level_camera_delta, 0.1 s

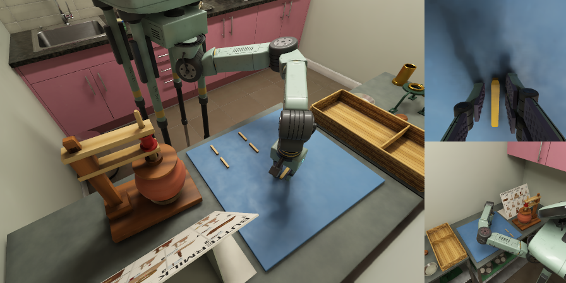R 210 589 397, 12 99 12, -75 1 66, 26. Base. Camera 622, -3 73 68, 100 4 0

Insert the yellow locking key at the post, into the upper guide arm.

R500501500500500500474
